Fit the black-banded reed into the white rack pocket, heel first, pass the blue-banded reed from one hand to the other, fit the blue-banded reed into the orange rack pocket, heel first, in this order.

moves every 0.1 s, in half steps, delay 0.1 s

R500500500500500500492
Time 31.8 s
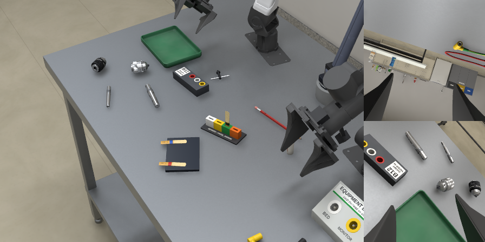C539 R489730644445557439421442518075 L545730493420554474538513408075

R502502492503498499500
R507504479508496498493
R513506455516490495500
R520508427523484492492
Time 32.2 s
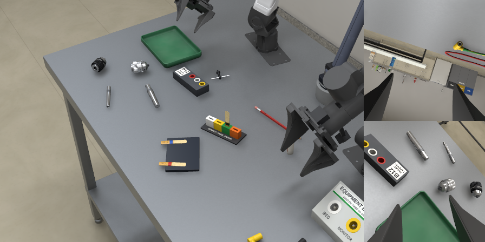C539 R490730642446558439420442516060 L545730493420554474538513408075

R524504408529480493500
R523500397533478493493
R525500393534476491500
R530508392535476485492
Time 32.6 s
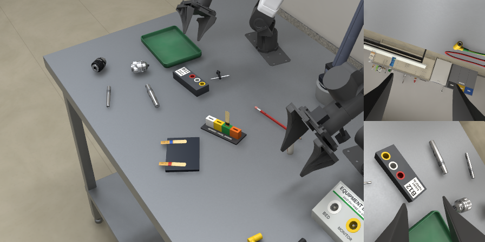C539 R494731626457570443417445496045 L545730493420554474538513408075

R530506392535476485500
R529502389535474489492
R530504387533474488500
R531506385535474489493
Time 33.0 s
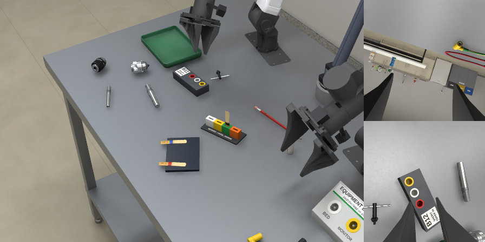C539 R499732608471583453415455473029 L545730493420554474538513408075

R531506385536474487500
R530504387536474487500
R529504389536474487500
R532506388536474487500
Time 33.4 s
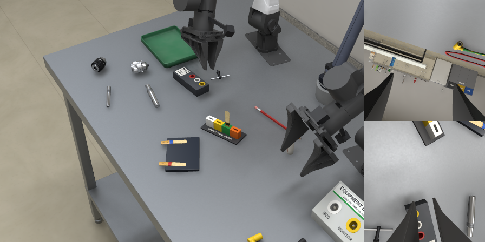C539 R504733588483593468418468452022 L545730493420554474538513408075

R532506388536474487500
R534508389536474487500
R533506391533474488500
R531506394533474488500
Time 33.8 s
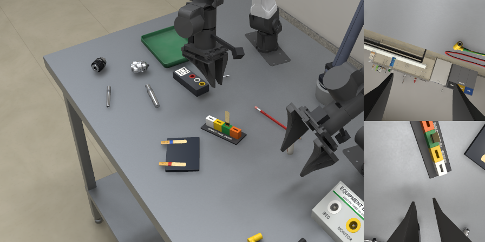C539 R509734569493599485425485435022 L545730493420554474538513408075

R528508413530476491500
R524510433524482493500
R519510460516488495500
hold
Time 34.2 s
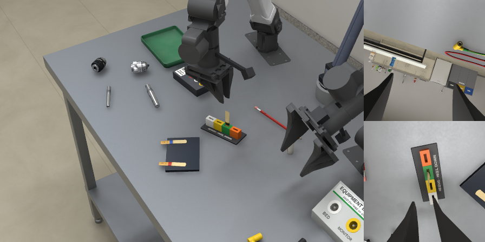C539 R513734555499600499434499425022 L545730493420554474538513408075

R505506491505496498500
hold
hold
hold
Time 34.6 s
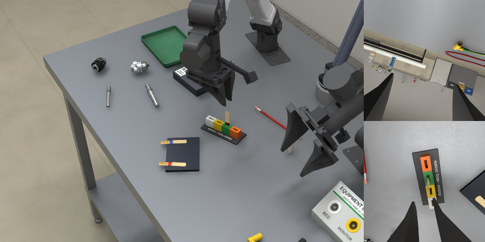C539 R514734553500600502435501424022 L545730493420554474538513408075

R500512496499502502500
R499520493497504505500
R500536491497506505500
R501544494497506505500
R502544496
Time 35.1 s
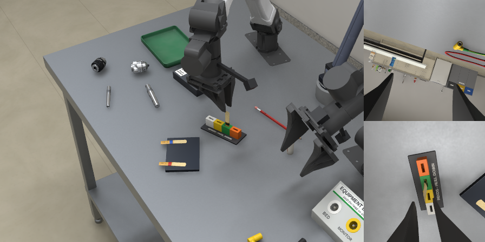C539 R514739552499600501433500426022 L545730493420554474538513408075

R501544498498504504500
R500542500499502502500
R500538500
R499534502
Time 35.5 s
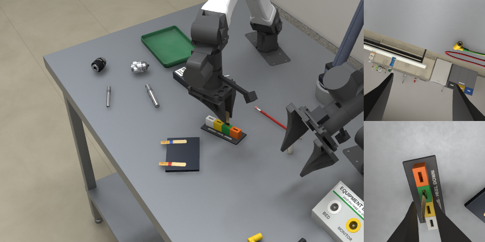C539 R514747552498600501432499427022 L545730493420554474538513408075

R499528502502500501500
R501518503
hold
R500514504503500499478
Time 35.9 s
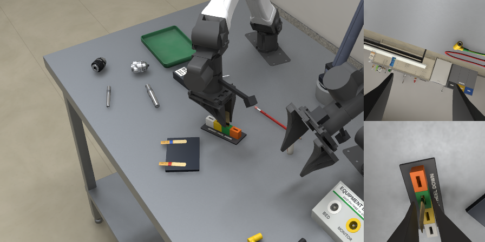C539 R514750551498600500432498427022 L545730493420554474538513408075

hold
hold
hold
hold
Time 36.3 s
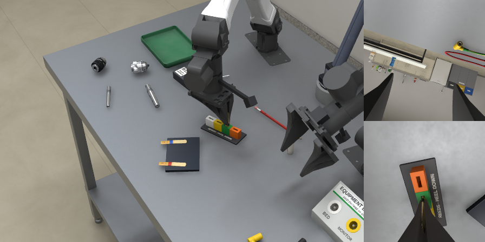C539 R514750551498600500432498427002 L545730493420554474538513408075

hold
R500496500502500501500
R499482497499500502500
R496470498
R496460498496500503500
R496450500495500502500
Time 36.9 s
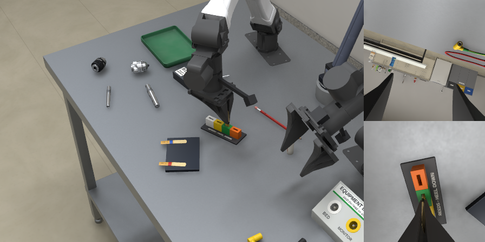C539 R514748552498600500432499427002 L545730493420554474538513408075

R491446504491500500500
R482454513484500496500
R471466525476498494500
R461480540470498493500
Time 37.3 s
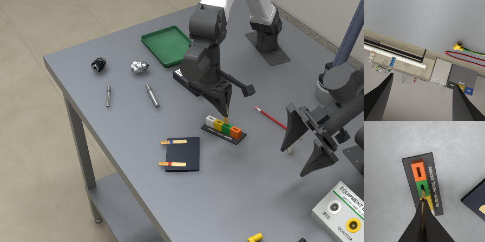C539 R512743553499600495432496427002 L545730493420554474538513408075

R459492548468498492500
R463498544470498493500
R472502535474498493500
R481502524482498495500
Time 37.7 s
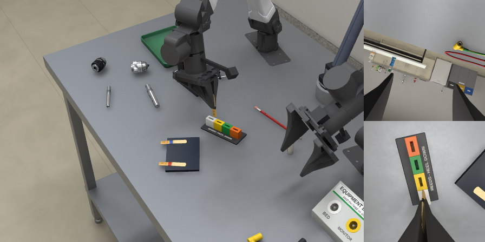C539 R505742560504598479432487428002 L545730493420554474538513408075

R491502513
hold
hold
R501492503495498502500
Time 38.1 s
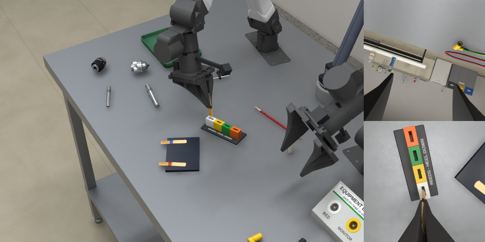C539 R503744562506597475432485429002 L545730493420554474538513408075

hold
hold
R501496498496502503500
R502500496497504505500
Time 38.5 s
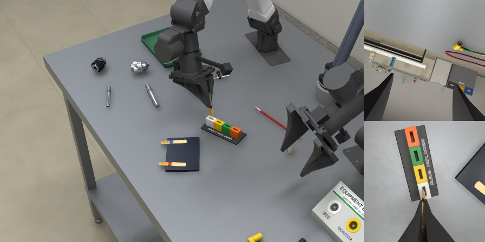C539 R503744562505596474432484428002 L545730493420554474538513408075

R499504497497506505500
R499506497
R501510498
R503512499502500501500
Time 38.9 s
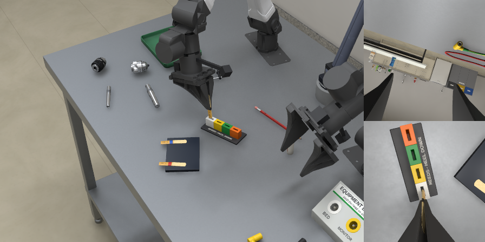C539 R503745562503596473430483430002 L545730493420554474538513408075

R502510501
hold
hold
R501508498508500502500
R502510496516500504500
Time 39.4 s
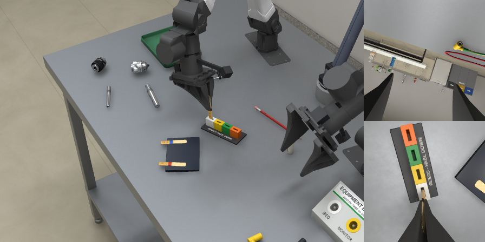C539 R503746562503596473431483430002 L545730493420554474538513408075

R501512494528500508500
R502516492536500510500
R501520489537500511500
R500522491532500508500
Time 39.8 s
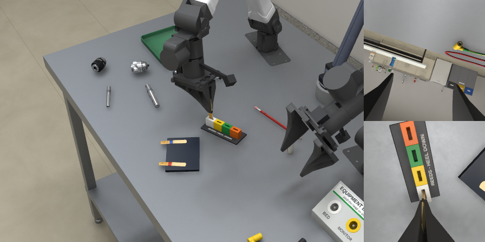C539 R503748561499599487432490428002 L545730493420554474538513408075

R501526494522502505500
R503528499
R503524499
hold
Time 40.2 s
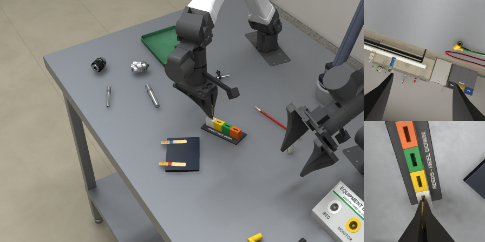C539 R504751560496600499432496427002 L545730493420554474538513408075

hold
R500518500504500502520
hold
hold
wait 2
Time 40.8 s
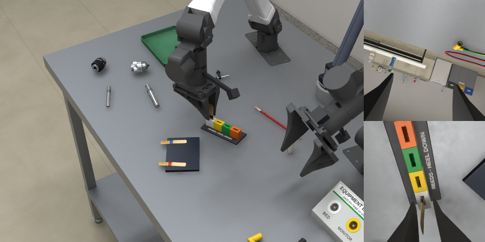C539 R503751560495600499432495427022 L545730493420554474538513408075

hold
hold
hold
hold
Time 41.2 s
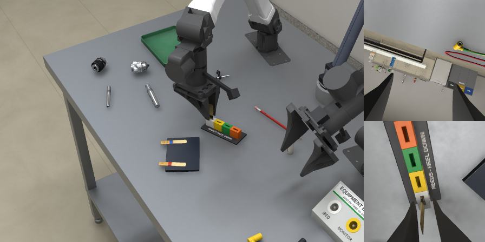C539 R503751560495600499432495427022 L545730493420554474538513408075

R501494498500500500506
R499470497499500502500
R500446496
R497428494
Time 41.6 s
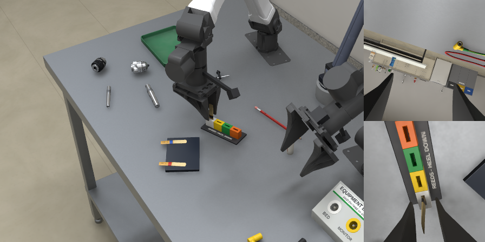C539 R504750560495600499432496427028 L545730493420554474538513408075

R495424493498496504500
R490430493500492504500
R479444489503484511500
R466466482506476514500
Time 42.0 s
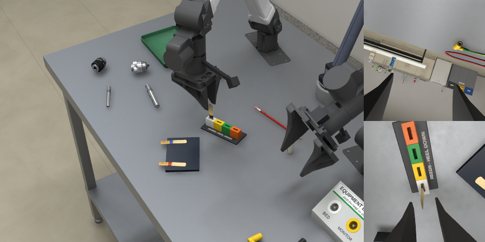C539 R503740560495600500433496426028 L545730493420554474538513408075

R455492478511470517500
R450510476513464518500
R446520474512462520500
R445522471512462520500
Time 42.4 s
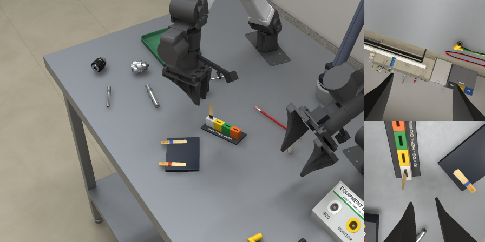C539 R496735556485599501446493416028 L545730493420554474538513408075

R443526467511462522500
R438530463510462523500
R439538465510460523500
R441546466510460523500
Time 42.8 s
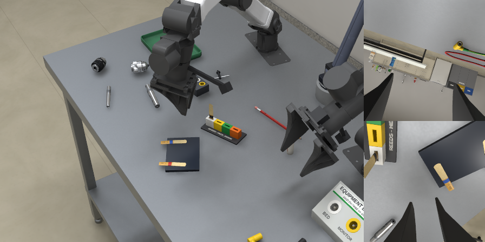C539 R486738551472596502466492406028 L545730493420554474538513408075

R442552469511462522500
R445554471511466522500
R454546476509472518500
R462534482506480514500
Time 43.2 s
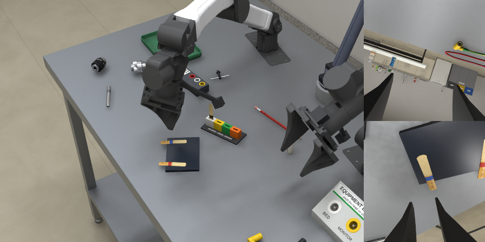C539 R477746546460592500488494401028 L545730493420554474538513408075

R477520488
hold
hold
hold
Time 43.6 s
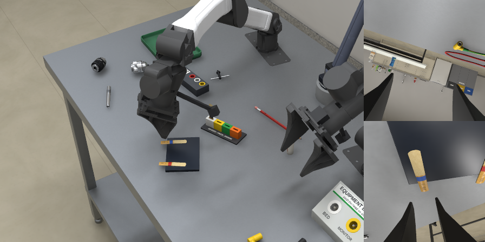C539 R473749544455589498497496400028 L545730493420554474538513408075

R494518499502500501500
R493526501503502499500
R493540501
R492548502504504500500
R490548502
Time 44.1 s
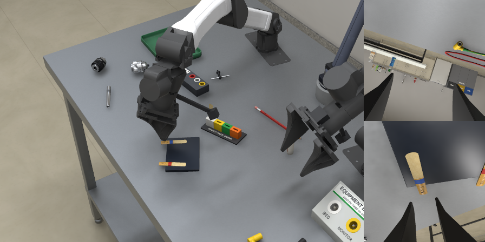C539 R472751544455589498496496400028 L545730493420554474538513408075

R491546504
R493540505504502497500
R494534506
hold
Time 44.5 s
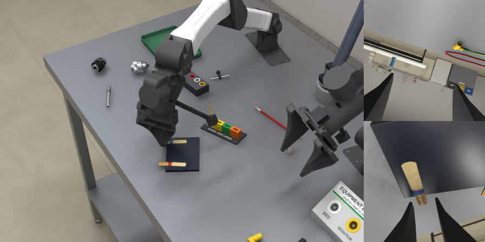C539 R471756543455589499495496400028 L545730493420554474538513408075

R498522504503500499500
hold
R499520506503500499480
hold
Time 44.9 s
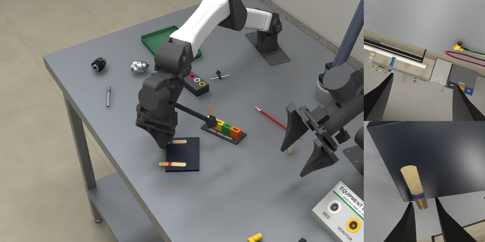C539 R471757543455589499496496400028 L545730493420554474538513408075

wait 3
R499512506503500499497
R499512506503500499497
R499512506503500499497
R499512506503500499497
R499506506503500499497
R498496504503500499497
R498478504498502499497
R498456499494504499497
